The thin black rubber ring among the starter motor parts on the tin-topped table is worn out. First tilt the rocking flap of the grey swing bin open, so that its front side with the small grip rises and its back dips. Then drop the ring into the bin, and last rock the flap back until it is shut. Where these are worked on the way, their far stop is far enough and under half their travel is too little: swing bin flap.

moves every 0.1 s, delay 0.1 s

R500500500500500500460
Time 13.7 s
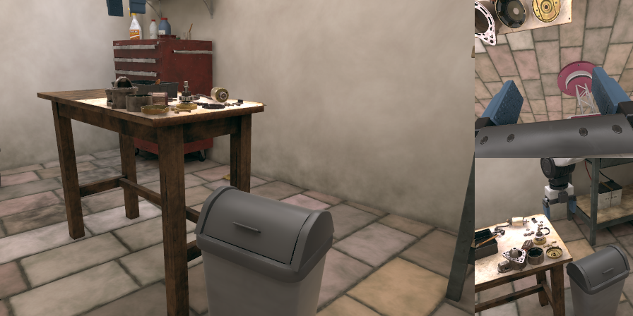C516 R433472491500600500572500431094e366332381

R505504500500500500460
R512510500499499501460
R521518500497499502460
R530525500496499503460
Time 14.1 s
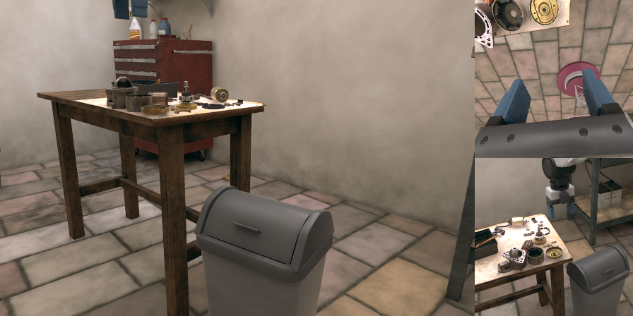C516 R438476491499600498573500431057e370335384

R537530500496499504463
R539532500496498504500
R540533500495498503500
R540533500495498503500
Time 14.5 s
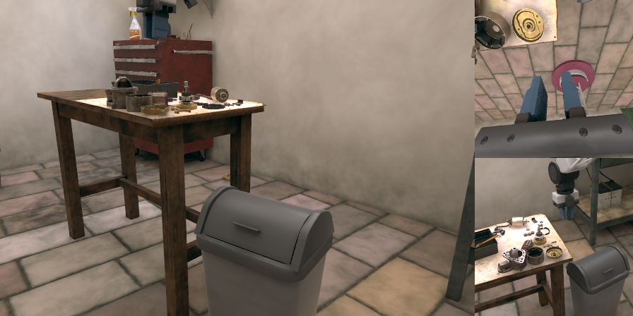C516 R452488490493599492574500433020e381342392

R541533500496498503500
R540533501496499503500
R540534500495499504500
R540533500495498504500
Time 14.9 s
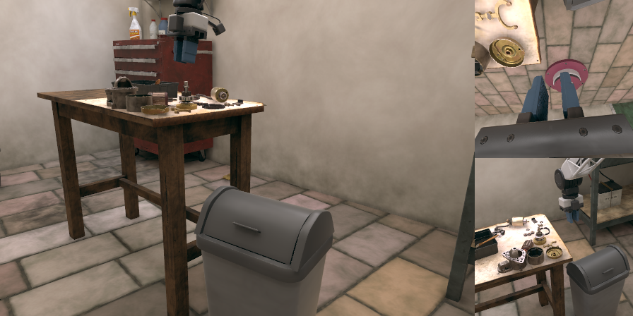C516 R470502490488598485576499435020e396355401

R540533500495498503500
R540533501496498503500
R540533500496498503500
R541533500495499503500
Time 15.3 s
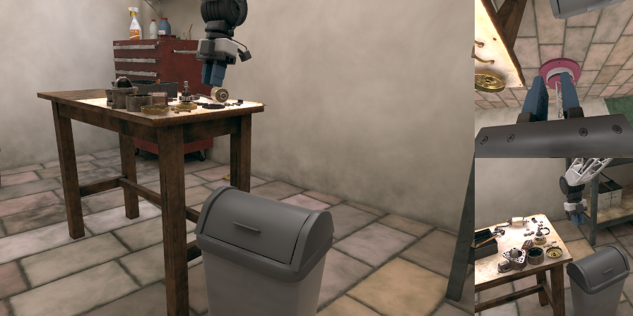C516 R489518490482596477578499437020e415374411

R540533501495499503500
R540533500496498504500
R540533500496498504500
R540533500495498503500
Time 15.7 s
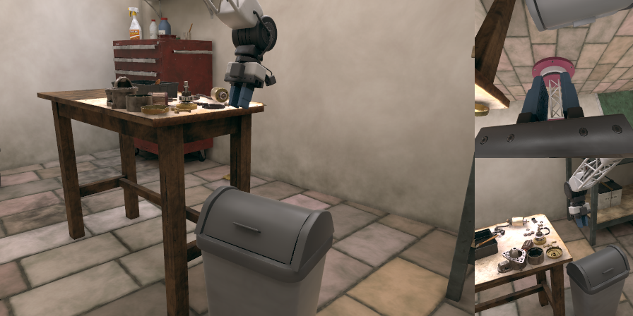C516 R505531490478593471579500439020e426388416

R539534500495498503500
R537536501496498503500
R535539501496499503500
R532541502497499502500
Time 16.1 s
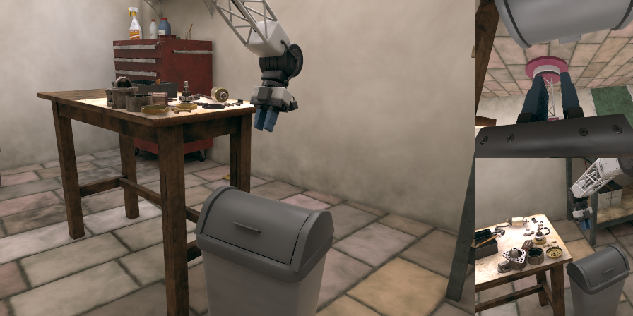C516 R524548490473589463581500441020e442415422

R526545503498499502500
R522547504498499501500
R518547504498499501500
R513547504
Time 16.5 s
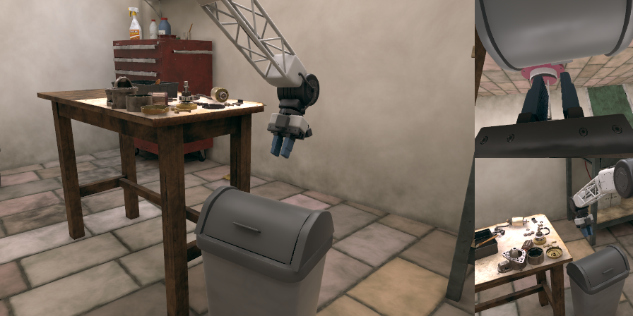C516 R533565491471587460581500442020e449432425

R508541504
R505531503
R503518502
hold
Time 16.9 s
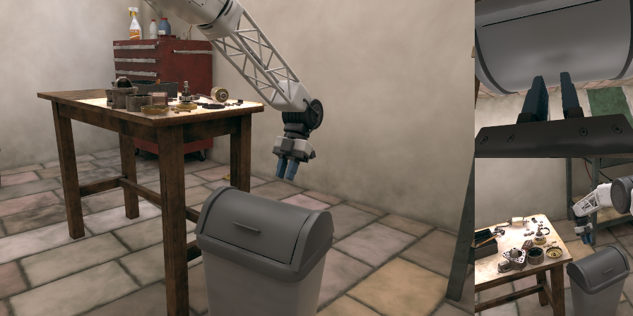C516 R536581493471587459582500442020e453450427

hold
hold
R499502500
R499509499
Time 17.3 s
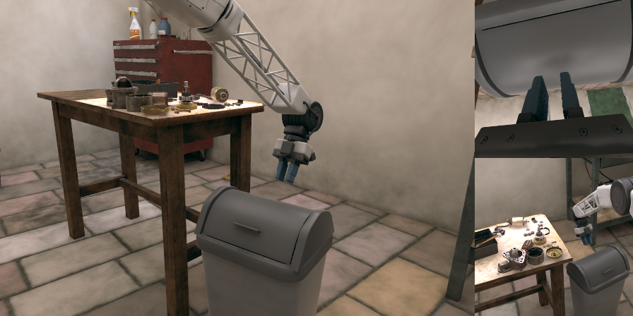C516 R536582493471587460582500442020e453452427

R498519497
R497530495
R496537494
R495535492
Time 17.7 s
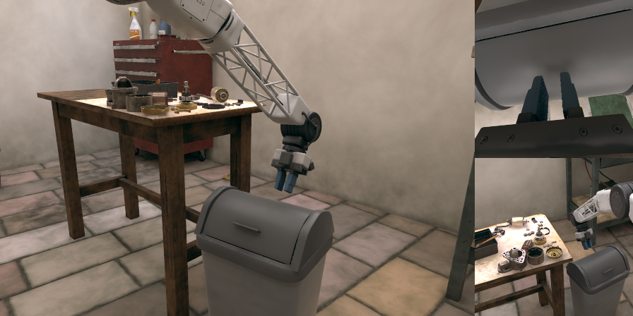C516 R535592491471587459582500442020e453457428

R494529491
R492524489
R489521486
R488514483
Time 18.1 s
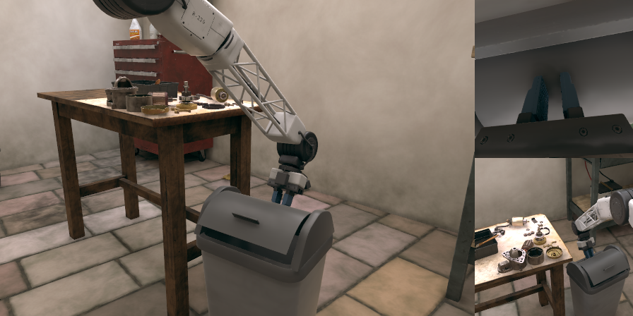C516 R532604487471587459582500442020e454463427

R487510482
R489506484
R491503487
R494502492
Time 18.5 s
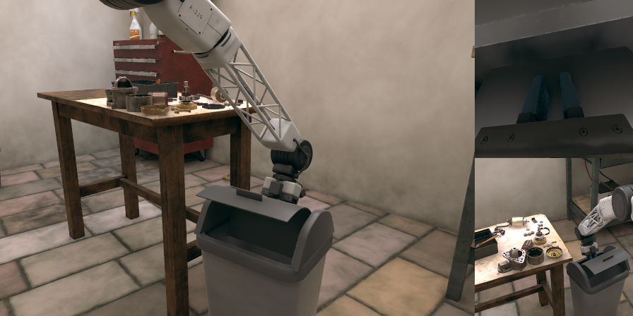C516 R527608480471587460582500442020e454459426

hold
hold
hold
R503492504
R507482509
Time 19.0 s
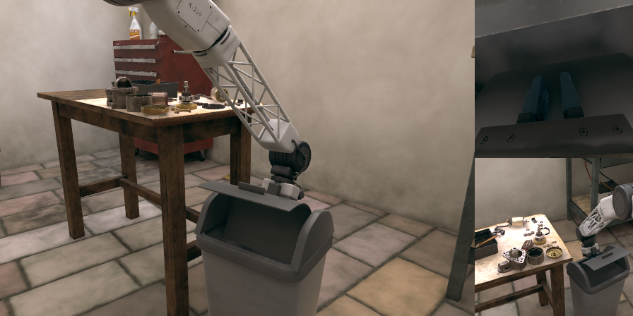C516 R526608479471587460582500442020e454457425

R511469516
R513462519
R511455517
R508452512501500499500
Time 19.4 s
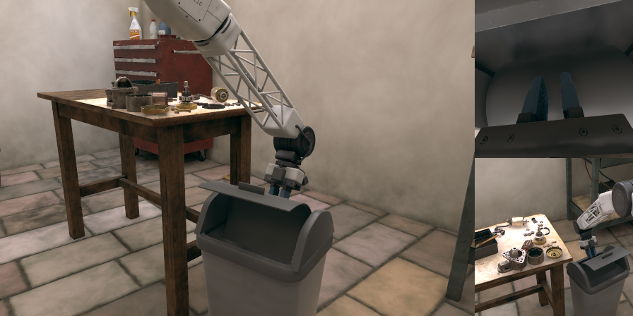C516 R531594486471587460582500442020e453451426

R505447508503500498500
R501447504504500498500
R497448504503500498500
R493448506503501497500
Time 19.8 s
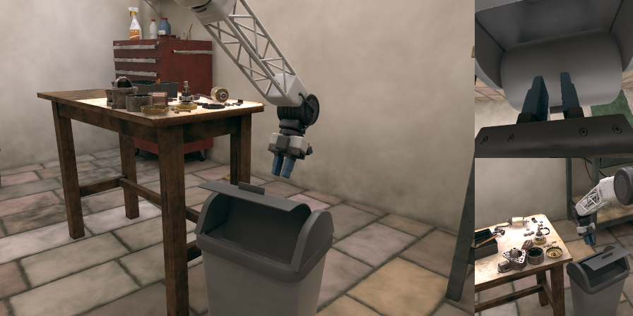C516 R533574488473589463582500442020e450438424

R488449510503501498500
R484451513503501499500
R479455517502501499500
R476457520502501498500
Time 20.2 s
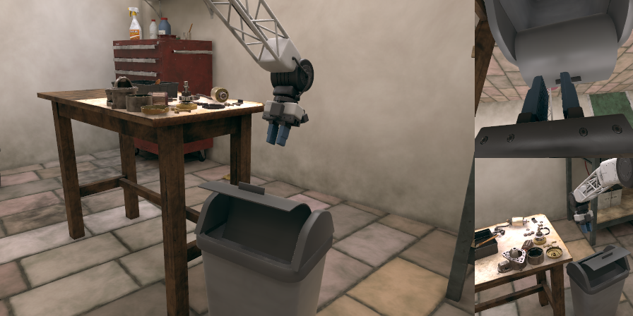C516 R528552493476591467581500441020e444419422

R472460522501501499500
R472461523501501499500
R470463524501502499500
R470463524
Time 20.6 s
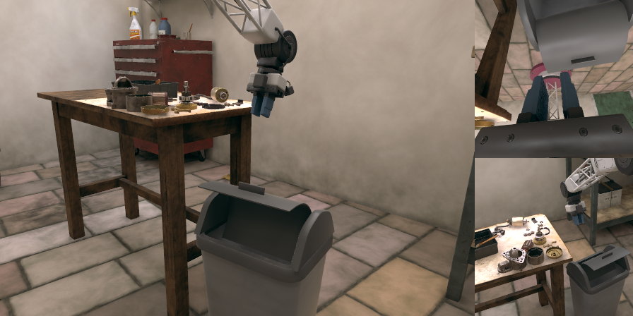C516 R515532503478593470580499440020e431402424

R470464524501501500500
R470465525502502500500
R469472530
R468482536501501499500
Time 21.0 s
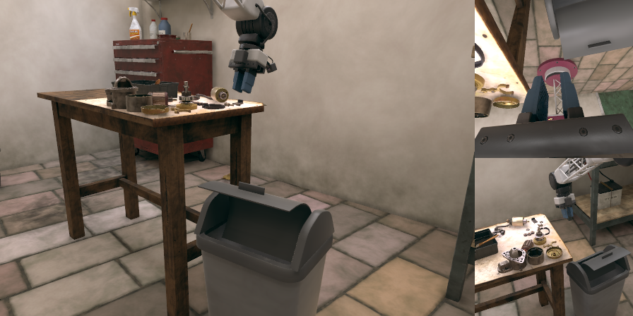C516 R504519513478593472578500438020e424395425

R470498538
R474509537
R481515529
R489512520
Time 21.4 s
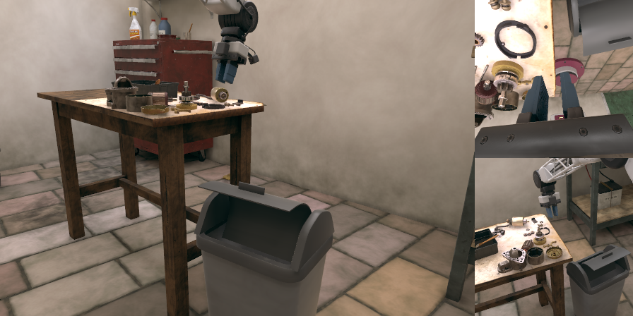C516 R491516529479594473578500437020e417397433

R495508511
hold
R500500500
R500501499
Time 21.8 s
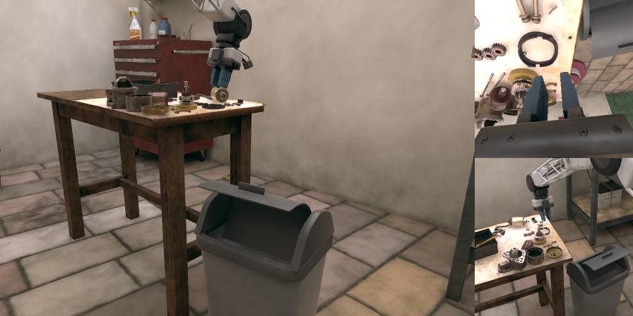C516 R488519535479594473578500437020e416401436

hold
hold
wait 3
R501507497500502500500
R501516495500503500500
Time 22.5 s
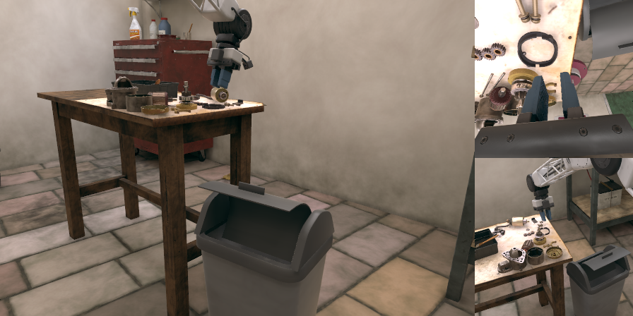C516 R488520534479594473578500437020e416401436

R500524493500504500500
R498526494500503500500
R498522496500502500500
R499515498
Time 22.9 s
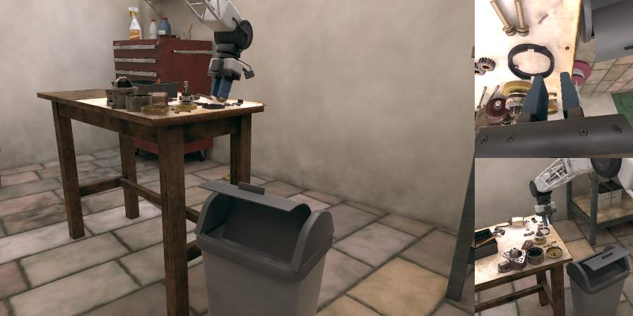C516 R488530532477594474575500433020e418404437

R499510498
R499508499
hold
R500501500
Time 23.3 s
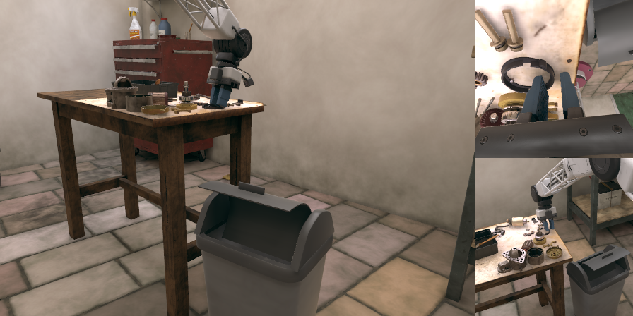C516 R487534531477594474574500433020e418406437

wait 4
R499500500
hold
hold
hold
R500500500500500500480
hold
hold
hold
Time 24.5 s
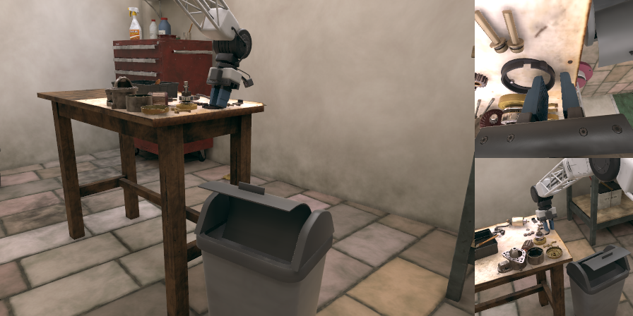C516 R487534531477594474574500433020e418406437

hold
hold
hold
hold
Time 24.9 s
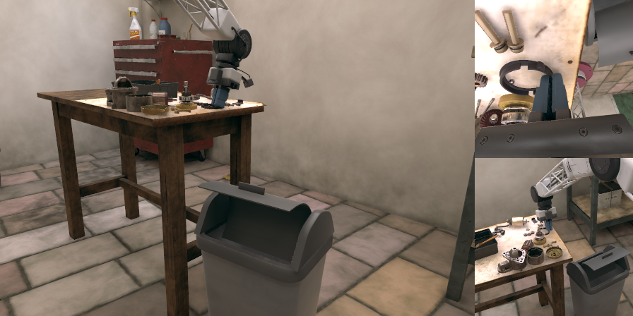C516 R487534531477594474574500433002e418406437

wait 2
R499490501
R500479500
R505467495
R512464487
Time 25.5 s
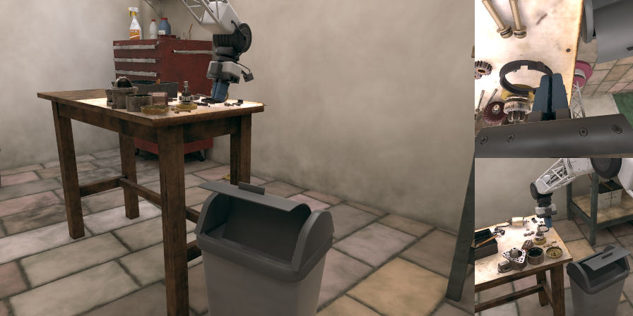C516 R487528531477594474574500433002e417403436

R523470476
R532486466
R537499462
R537506462500499500500
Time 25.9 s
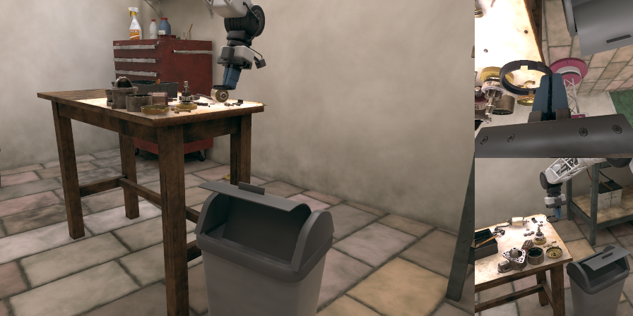C516 R500518517477594475574500433002e422395426

R536515463
R535522466500499500500
R532531470500498500500
R530536473500497500500
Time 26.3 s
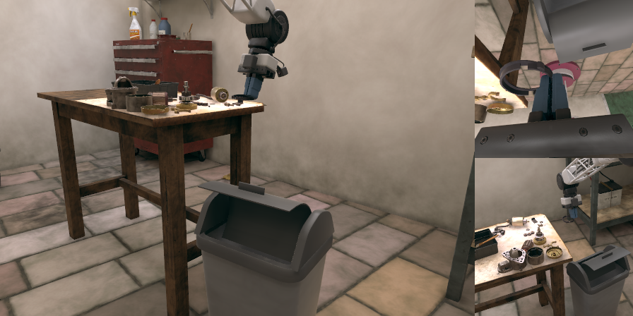C516 R513525504477594474575500434002e429397422

R528539477500497499500e522520498
R526542479500497499500
R524544480500497500500
R524544480500497500500
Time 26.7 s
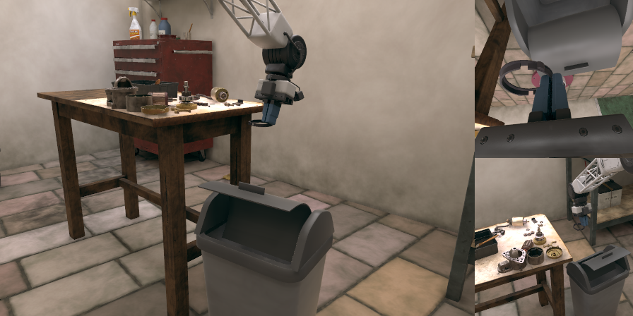C516 R525543493478594473578500438002e439407420

R522545481500497499500
R520546482500497499500
R516548484
R511551486500498500500
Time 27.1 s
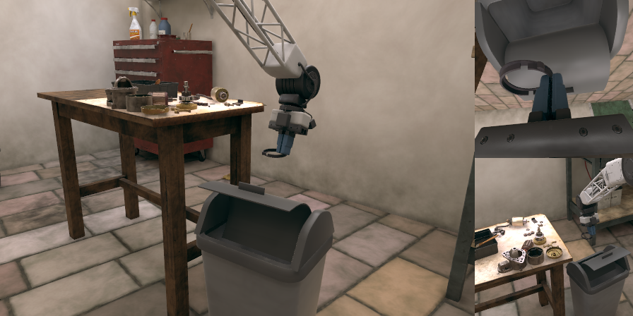C516 R535566484480594472581500441002e449424419

R507551488
R503552490
R499552492
R497549494
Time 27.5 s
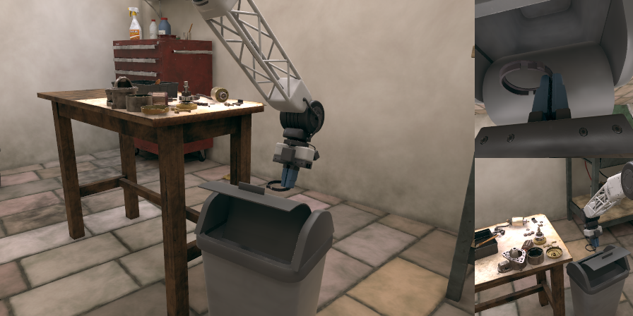C516 R537585480480594472581500442002e453436419

R496538495
R497526497
R500512499
hold
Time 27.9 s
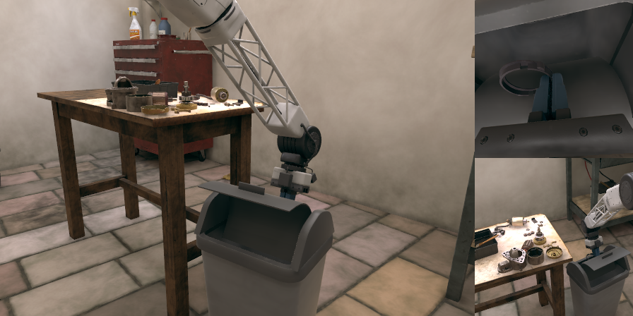C516 R535600478480594472581500442002e455447420

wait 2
R499500500500500500519
hold
R500500500
hold
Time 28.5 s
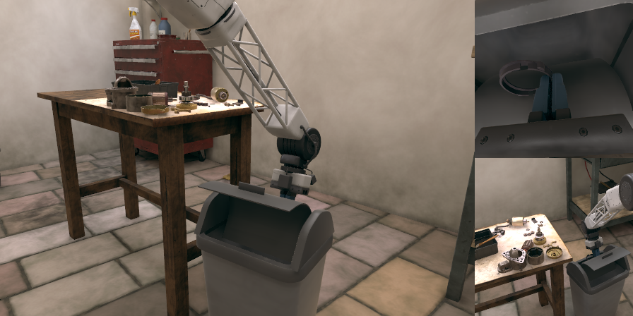C516 R535600478480594472581500442002e456447420

hold
hold
hold
hold
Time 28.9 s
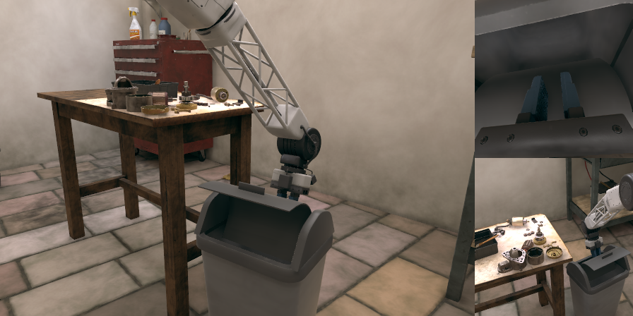C516 R535600478480594472581500442021e456447420

R500490500
R499478501
R499464501
R496456499
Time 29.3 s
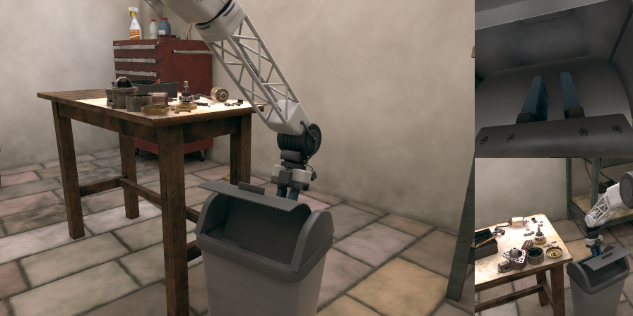C516 R535596479480594472581500442021e455444420

R495449497
R491450493501500499500
R485457485503500498500e488443487
R479465476505500497500e487441484
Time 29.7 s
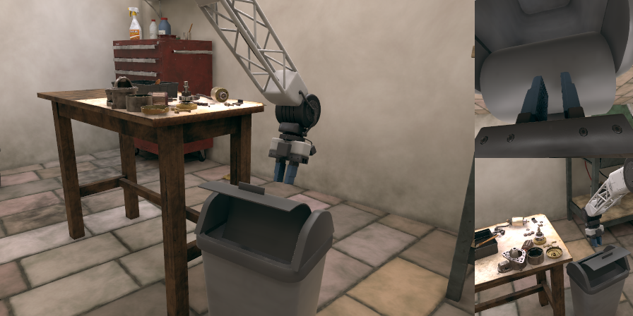C516 R532573476482595474581500442021e449419415

R473477468506500497500e485446479
R470487464506500496500
R471501464506500496500
R476512469505500497500
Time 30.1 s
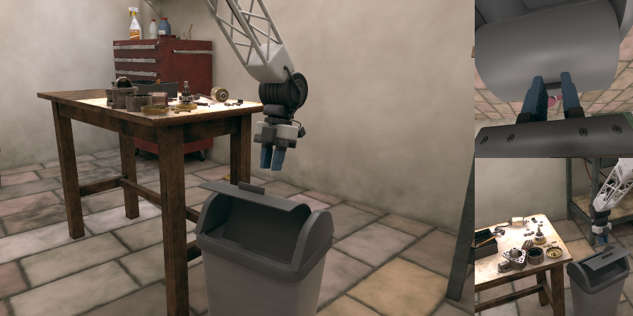C516 R521565464487597481582500442021e444402408

R483522477503500498500
R489527484
R490532486
R491535487
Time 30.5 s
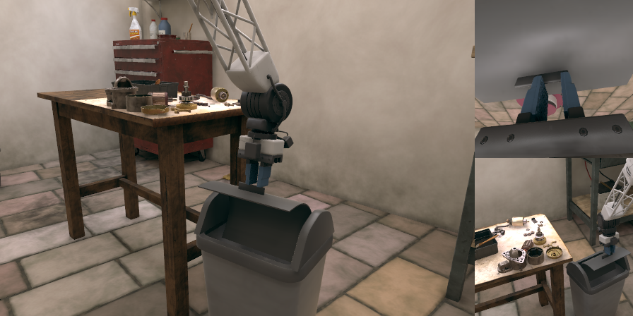C516 R513573454490599486582500442021e443399404

R492535490
R496532494
R499526497
R499519499
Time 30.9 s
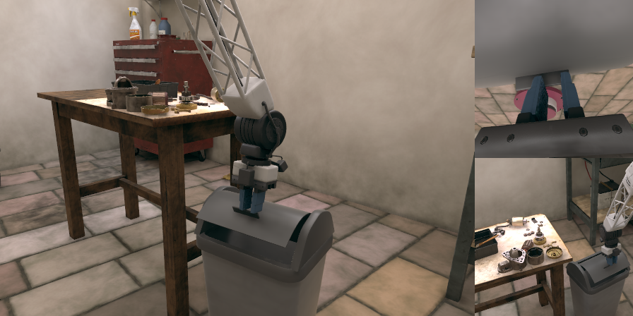C516 R510587450490599486582500442021e446407406

R500512501
R500509501
R501507501
R501505501
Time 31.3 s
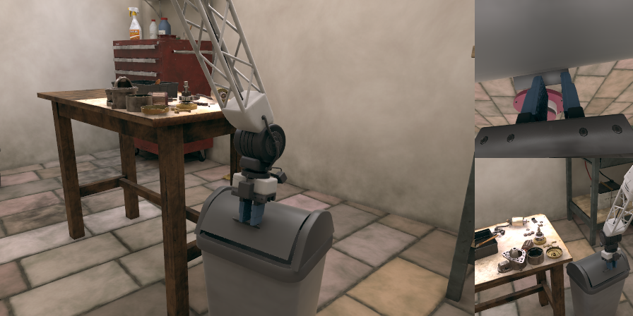C516 R510594450490599486582500442021e448413407

R501504501
R500504501
R500505501
R500505500
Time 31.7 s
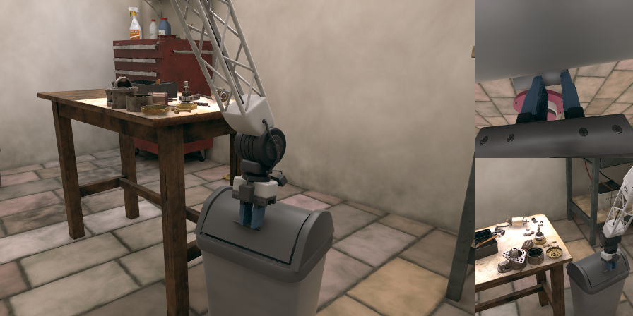C516 R511596450490599486582500442021e449414408

R500503500
hold
hold
R499492499500500500540
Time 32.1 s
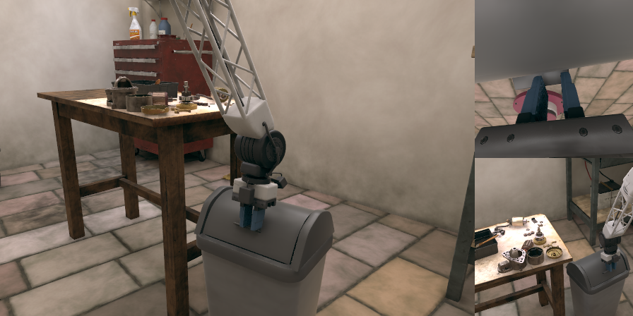C516 R511597450490599486582500442021e449415408

R498482497500500500540
R498469496500500500540
R496461494500500500540
R496457493500500500540
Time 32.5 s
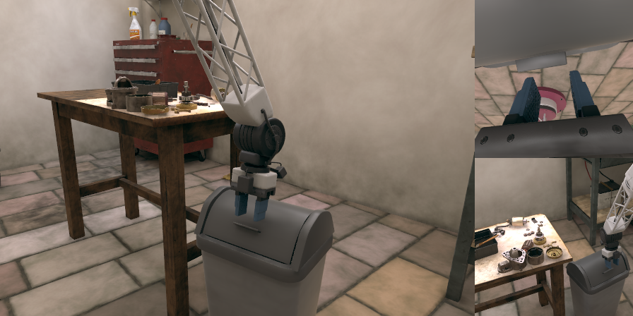C516 R510587449490599486582500442049e447409406

R496459493499500500537
R497467495
R497477497500500501500
R498489498
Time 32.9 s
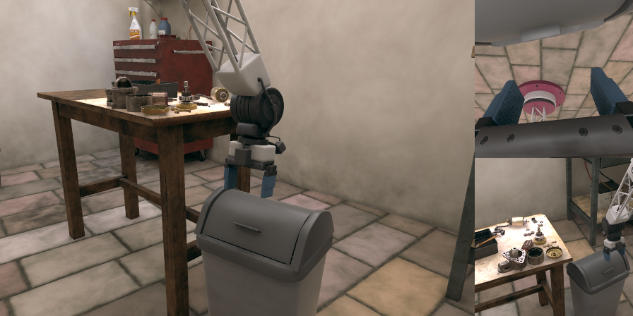C516 R508572446491599486582499442094e441395401

hold
hold
hold
R500500500
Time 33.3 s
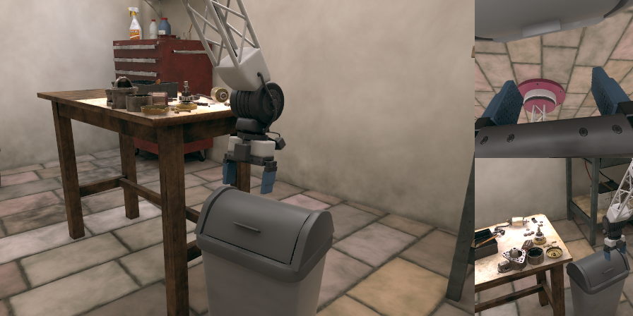C516 R508570446490598486582500442094e440392400

hold
hold
hold
hold
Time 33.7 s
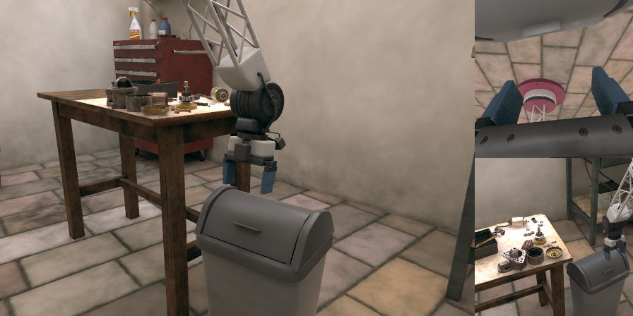C516 R508570446490598486582500442094e440392400

hold
hold
hold
hold
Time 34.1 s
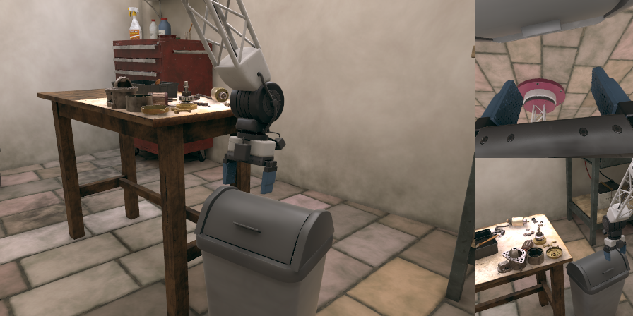C516 R508570446490598486582500442094e440392400

done
